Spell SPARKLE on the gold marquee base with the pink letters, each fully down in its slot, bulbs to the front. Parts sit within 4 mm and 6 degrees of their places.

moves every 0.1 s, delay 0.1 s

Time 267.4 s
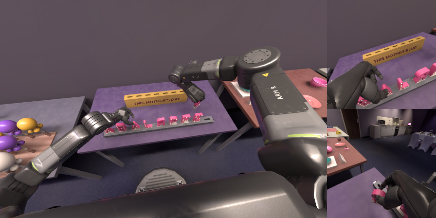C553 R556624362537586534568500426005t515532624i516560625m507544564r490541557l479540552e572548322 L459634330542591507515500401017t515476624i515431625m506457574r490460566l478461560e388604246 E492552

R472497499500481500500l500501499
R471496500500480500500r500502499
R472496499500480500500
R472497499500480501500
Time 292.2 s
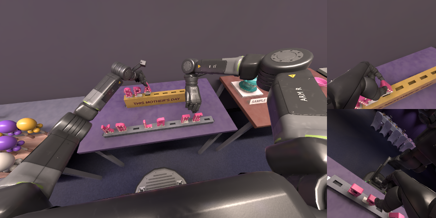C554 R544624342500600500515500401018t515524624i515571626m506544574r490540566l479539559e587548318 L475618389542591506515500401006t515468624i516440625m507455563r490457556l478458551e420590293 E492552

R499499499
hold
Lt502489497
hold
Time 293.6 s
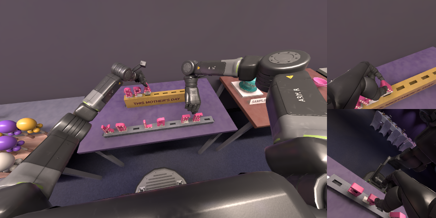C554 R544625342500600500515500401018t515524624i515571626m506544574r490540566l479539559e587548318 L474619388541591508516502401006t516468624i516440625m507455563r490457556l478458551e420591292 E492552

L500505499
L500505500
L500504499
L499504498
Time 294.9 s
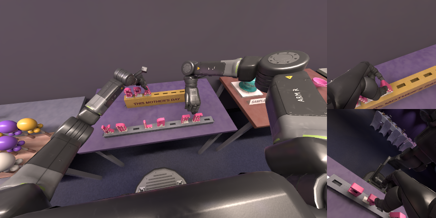C553 R544625342500600500515500401018t515524624i515571626m506544574r490540566l479539559e587549318 L474625388540591509517502402006t516468624i516440625m507455563r490457556l478458551e421594291 E492552

R492498498 Lt501491498i500508498
R483498496 L500498499t500497499i500503499
R470499494 Lt500501500i500499500
R459499493 L499497499t500502500
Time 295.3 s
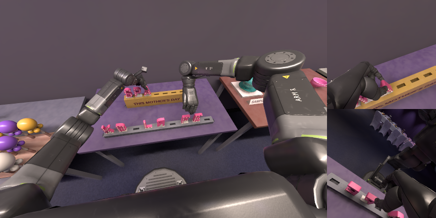C553 R539625341500600500515500401018t515524624i515571626m506544574r490540566l479539559e585549319 L474625388540591509517502402006t516468624i515439626m507455563r490457556l478458551e421594291 E492552

R450499491 L499491499t500502500i500498500
R447500490 L497484496t500502500i500498500
R446503490 L489477486t500505500i500494500m500500502r500501501l500501501
R446506491 L478477475t500506500i500493500m500503504r500501502
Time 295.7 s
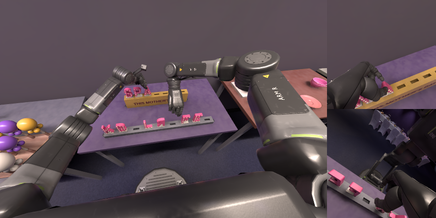C553 R520626338500600500515500401018t515524624i515571626m506544574r490540566l479539559e573551322 L473621387540591509517502402010t516471624i516437626m507455563r490457556l478458551e420593291 E492552

R451511491e456510503 L467485464500501499500m500501504r500502506l500501504
R458516492 L462496459499501498500i499497500m500502508r500501504l501501504e459511466
R473517495 L460503456499501497500m500500506r500503504l501501506e459512460
R487517497 L460506455m500500506r500501505
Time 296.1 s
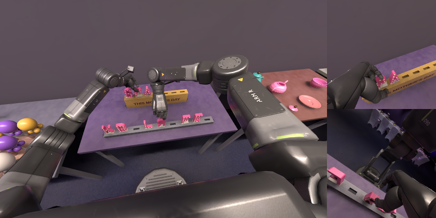C553 R501631335500600500515500401018t515524624i515571626m506544574r490540566l479539559e556555323 L460617373542591509517502401017t515476624i515430626m507457569r490459561l478460555e407595282 E492552

R497509499 L461505456500501498500l501501504
L462506456500501498500l500500502
L461506456499501498500m499500501r500500502
L461505456499501498500r500500501
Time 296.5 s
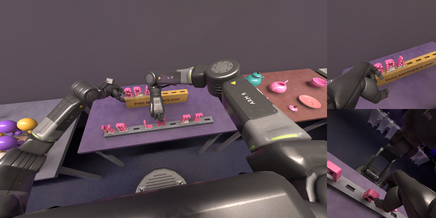C553 R499635335500600500514500401018t515524624i515571626m506544574r490540566l479539559e552558323 L444619356544589509516502401018t515476624i515430626m507457573r490460565l479461559e390597263 E492552

L461506456499501497500
L462507456m500500501
L462509457500500498500e475473448
L463512458500500498500
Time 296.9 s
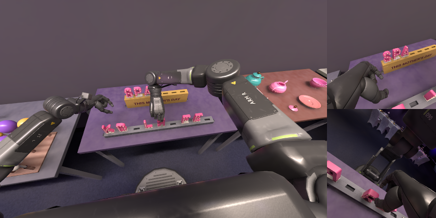C553 R499635335500600500515500401018t515524624i515571626m506544574r490540566l479539559e552558323 L428622338547588508515500401018t515476624i515430626m506457574r490460566l478461559e377589242 E492552

L467519462500501498500
L473525469
L483526480
L493521491
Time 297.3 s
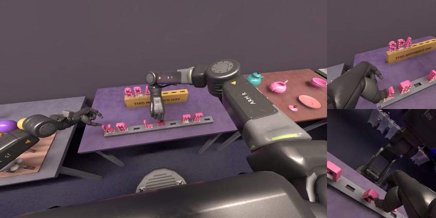C553 R499635336500600500515500401018t515524624i515571626m506544574r490540566l479539559e553558324 L416631325549587508515500401018t515476624i515430626m506457574r490460566l478461559e370577225 E492552

L499512497
hold
hold
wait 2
L502499500
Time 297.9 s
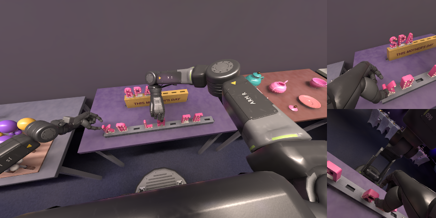C553 R499635335500600500515500401018t515524624i515571626m506544574r490540566l479539559e552558323 L415635323549587507515500401018t515476624i515430626m506457574r490460566l478461559e369576223 E492552

R502500500 L503498500
L502498500
R502499499
hold
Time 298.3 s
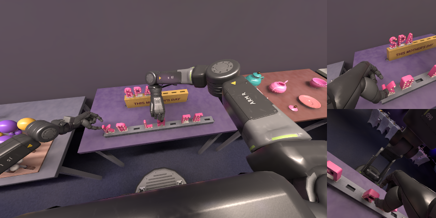C553 R500635336500600500515500401018t515524624i515571626m506544574r490540566l479539559e553558323 L415635323549587507515500401018t515476624i515430626m506457574r490460566l478461559e369576223 E492552

hold
hold
R501503500
R501506500500499500500
R501511500
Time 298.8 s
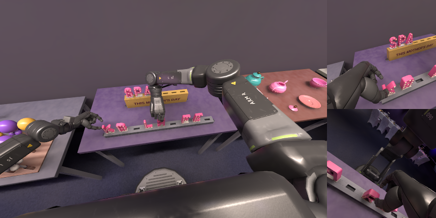C553 R500636336500600500515500401018t515524624i515571626m506544574r490540566l479539559e553559323 L415635324549587507515500401018t515476624i515430626m506457574r490460566l478461559e369576223 E492552

R501514499t500503500i500495500
R501513499t500505500i500493500
R501509499t500505500i500493500
R501504500t500505500i500493500
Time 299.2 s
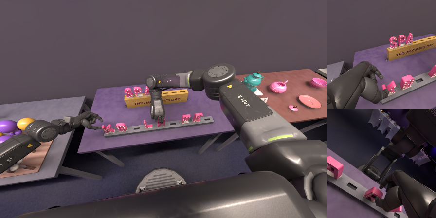C553 R500641336500600500515500401013t515527625i515566626m506544574r490540566l479539559e551562323 L415635323549587507515500401018t515476624i515430626m506457574r490460566l478461559e370576223 E492552

Rt500505500i500493500
Rt500504500i501493500
Rt500501500i500496499
Rt500505498i501493497
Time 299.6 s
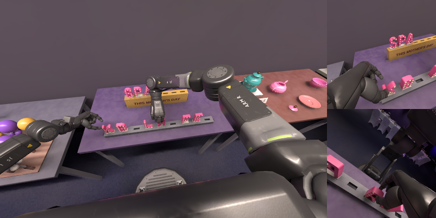C553 R500642336500600500515500401007t515530625i516560627m506544574r490540566l479539559e551563323 L415635324549587507515500401018t515476624i515430626m506457574r490460566l478461559e369576223 E492552

R502498499t501510497i502490496m500500497r500500497l500500498
R501493499t501513496i502488496
R501485499m500500497r500500497l501500497
R501477501501497500500m500500497r500500497
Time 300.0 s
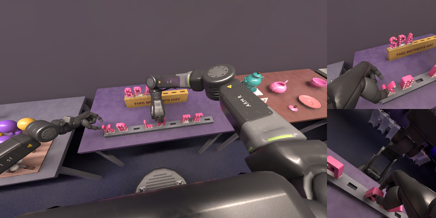C553 R500640336500600500515500401005t515531624i516559626m507544571r490540564l479539558e551562323 L415635323549587507515500401018t515476624i515430626m506457574r490460566l478461559e369576223 E492552

R501473504501493500500m500500497r500500497l501501498
R499477506500487500500m500500497r500500497l500500498
R499483507499483500500
R499488508500481500500t502512497m500500497r500500497l500500498
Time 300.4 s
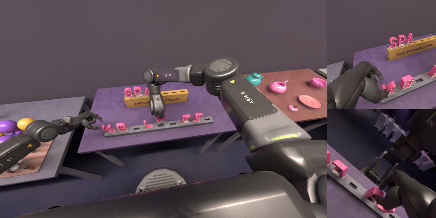C553 R499631338500600500528500404005t515531624i516559626m507544568r490540560l479540555e550557323 L415635324549587507515500401018t515476624i515430626m506457574r490460566l478461559e369576223 E492552

R500491509500480500500
R500493509500480500500
R500494509500480500500m500500497r499501498l500501498
R499495510501480500500
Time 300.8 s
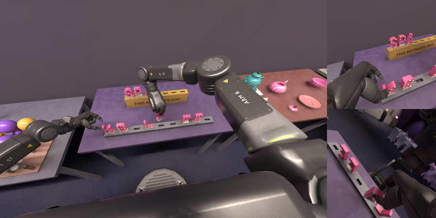C553 R499628342500600500553500415005t515531624i516559626m507544566r491540558l479540553e544555323 L415635323549587507515500401018t515476624i515430626m506457574r490460566l478461559e370576223 E492552

R499495510501479500500e488503497
R499496510500480500500e490508497
R500496510500480500500m500501499r500502499l500501499e492510498
R499496510500480500500e494510497
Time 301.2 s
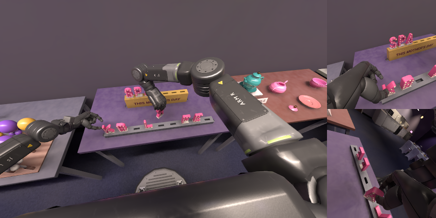C553 R498626346500600500575500433005t515531624i516559626m507544563r490541557l478541552e539556322 L415635324549587507515500401018t515476624i515430626m506457574r490460566l478461559e370577223 E492552

R499495510501480500500e495509498
R499495509501480500500e495503499
R499495509501480500500
R499495510500480499500
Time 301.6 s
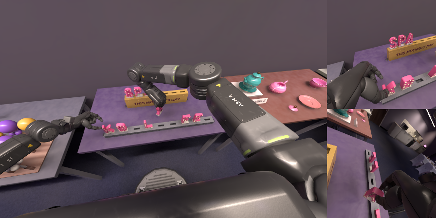C553 R497625350499600500590501457006t515531624i516559626m507545563r490543556l478542551e537559321 L415635323549587507515500401018t515476624i515430626m506457574r490460566l478461559e370576223 E492552

R500494510500480499500e498500499
R499494510501480500500e501500500
R500494509501480501500
R499494510501480500500
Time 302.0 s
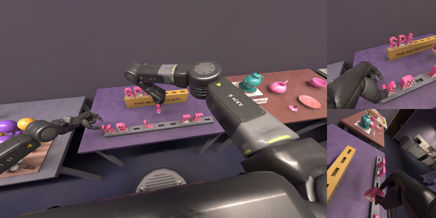C553 R497623355500600500599500484006t515531624i516559626m507545563r490543556l478542551e537558321 L415635324549587507515500401018t515476624i515430626m506457574r490460566l478461559e370577223 E492552

R500494509500480500500e503499502
R499494509500480500500e507500501
R500494509500480500500e506493502
R499493510501480500500
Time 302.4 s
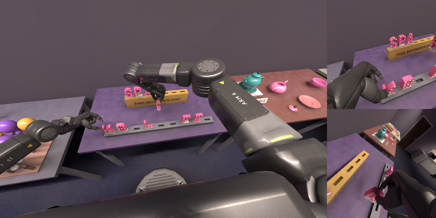C553 R496621359500600500599500512006t515531624i516559626m507545563r490543556l478542551e539557321 L415635324549587507515500401018t515476624i515430626m506457574r490460566l478461559e370577223 E492552

R499493509501480500500
R499493509500480500500
R500493509500480500500
R500494509500480500500
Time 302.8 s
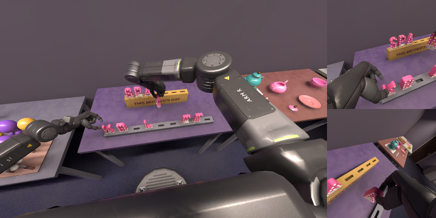C553 R495619363500600500592500540006t515531624i516559626m507545563r490543556l478542551e542552322 L415635323549587507515500401018t515476624i515430626m506457574r490460566l478461559e370576223 E492552

R499494509500480500500
R499494510500480501500
R499495510500480501500
R500496510501480500500e512499502
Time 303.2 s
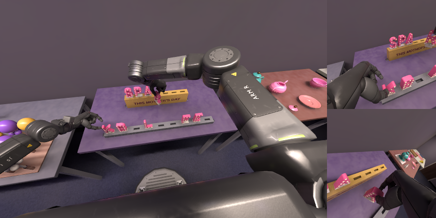C553 R495617367500600500577500564006t515531624i516559626m507545563r490543556l478542551e546548323 L415635323549587507515500401018t515476624i515430626m506457574r490460566l478461559e370576223 E492552

R499496510501480500500
R499496510500480500500
R499496511500480501500
R500496511500480501500
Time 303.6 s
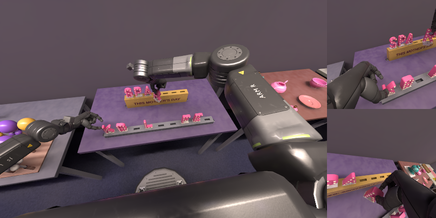C553 R494616371500600500556500583006t515531624i516559626m507545563r490543556l478542551e551547323 L415635323549587507515500401018t515476624i515430626m506457574r490460566l478461559e370577223 E492552

R500497510501480500500
R499497510501480500500
R499498510500480500500
R499498511500480500500
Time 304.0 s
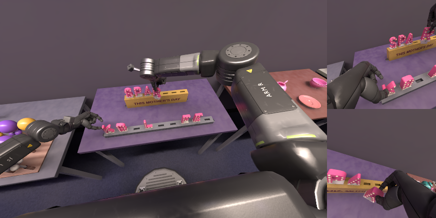C553 R493615376500600501531499595006t515531624i516559626m507545563r490543556l478542551e557546324 L415635323549587507515500401018t515476624i515430626m506457574r490460566l478461559e369577223 E492552

R500498511500479500500
R500498511500480501500
R499498512500481501500
R498501519500482501500
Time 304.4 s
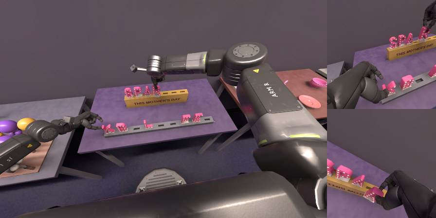C553 R492615381500600500503500600006t515531624i516559626m507545563r490543556l478542551e562546324 L415635323549587507515500401018t515476624i515430626m506457574r490460566l478461559e369576223 E492552

R497503524501484500500
R497506523501491500500
R497507518
R499506510500499501500
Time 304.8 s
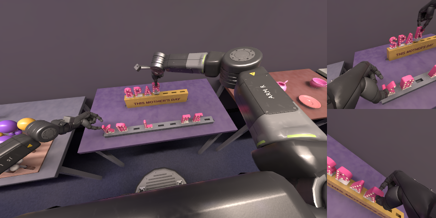C553 R491617390500600500485500599006t515531624i516559626m507545563r490543556l478542551e561549324 L415635323549587507515500401018t515476624i515430626m506457574r490460566l478461559e369576223 E492552

hold
hold
hold
hold
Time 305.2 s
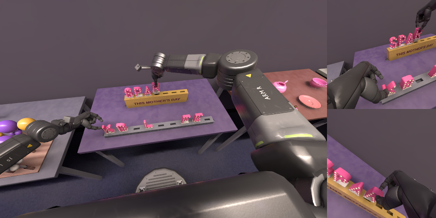C553 R490618392500600500484500599006t515531624i516559626m507545563r490543556l478542551e559551324 L415635323549587507515500401018t515476624i515430626m506457574r490460566l478461559e369576223 E492552

R502499499
R504501499500501499500
R505502499500502499500
R503503499
R502504499
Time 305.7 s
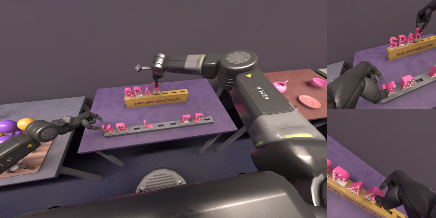C553 R492619392500600500486500599006t515531624i516559626m507545563r490543556l478542551e559551324 L415635323549587507515500401018t515476624i515430626m506457574r490460566l478461559e369576223 E492552

R501505499
R501505499
R501505499
R501505499
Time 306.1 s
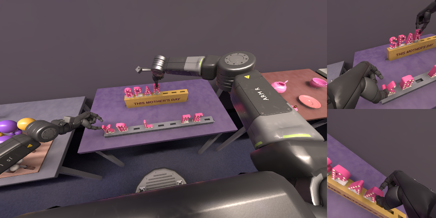C553 R492621392500600500486500599006t515531624i516559626m507545563r490543556l478542551e559552324 L415635323549587507515500401018t515476624i515430626m506457574r490460566l478461559e369576223 E492552

R501504499
R501504499
R501504499
R501504499
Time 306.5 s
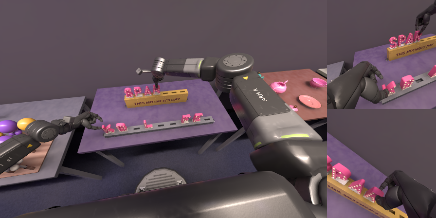C553 R491624392500600500486500599006t515531624i516559626m507545563r490543556l478542551e559554324 L415635323549587507515500401018t515476624i515430626m506457574r490460566l478461559e369576223 E492552

hold
hold
hold
Rt501507498i501494498 L502502499500500499500
R502498500t500501500i500499500 L502507499
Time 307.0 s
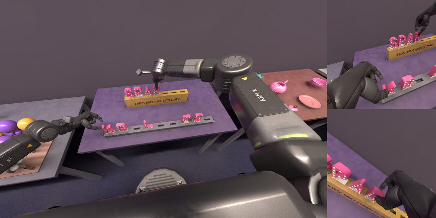C553 R491624392500600500486500599006t515531624i516559626m507545563r490543556l478542551e558554324 L415635323549587507515500401018t515476624i515430626m506457574r490460566l478461559e369576223 E492552

Rt500499500i500501500 L502512499
R501496499t500498500i500501500 L502515499t500497500i500504500
R501492499t500498500i500502500 L502514499t500495500i500506500
R501486497t500497500i499502500 L501511499i500506500
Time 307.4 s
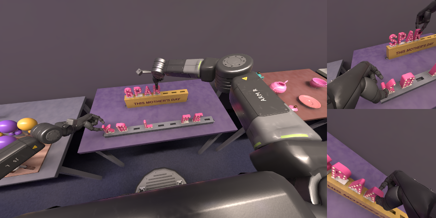C553 R492624392501600500486500599009t515529624i516561626m507545563r490543556l478542551e558554324 L415640323550586507515500401016t516475624i515431626m506457574r490460566l478461559e370579223 E492552

R503479487500500501500t500493500i499509500m500500502r500498502l500499501 Lt499495500i500507500
R504474474500500502500t500495500m500499507r500498506l501498505 L501501499t499496500i500507500
R507479461499500505500t500497500i500507499m500499505r500500505l500498504 Lt500496500i501507500
R508488453499499507500m499499507r500499503l501498504 Lt500498500i501507500
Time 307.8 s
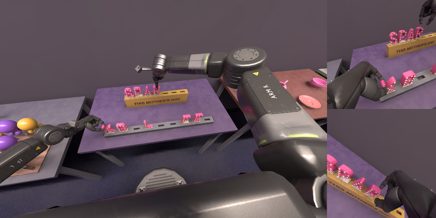C553 R492616385499600500486499599018t515523624i515569626m507544567r490541559l478540554e564549323 L415643323550586507515500401007t515470625i515439626m506457574r490460566l478461559e371581223 E492552

R509495448499499507500m499500505r500500502l500499504 Lt501496499i501505498m500500499
R508498447498500507500m500500505r500500502l501500504 L501497500t501491497i501509496m500500497r500499498l501500498
R508500447498500508500m500500502r500500502 L501493500t502487496i502511495r500500497
R508501446498500508500i500499500m500500502r500500502 L500486500t501487496m500500497l501500497
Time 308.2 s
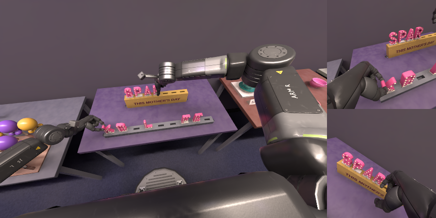C553 R495614365489599499486499599019t515523624i515571625m506544573r490541563l479539558e577546321 L415642323550586507515500401006t515470624i516441625m506457573r490460565l479461558e371581224 E492552

R508504446498499508500r500500502l500500501 L500476502m500500497r500500497
R508508448498499508500r500500502 L500469507m500500497r500500497l501500498
R507516455498500507500 L500468522m500500497r500500497l500500498
R506522464499500505500 L502471536
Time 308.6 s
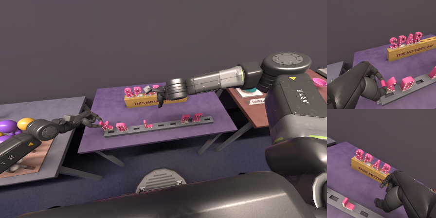C553 R497616344477597497485499599019t515523624i515570625m506543574r490541565l479539560e588549318 L415633326550586507515500401005t515469624i516441625m506456569r490460561l479461556e370578224 E492552

R503523479 L517479541i501512496m500500497r500500497l500500498
R502518492 L534485537
R501510499 L546490531m500500497r500499497l500499498
L551490526
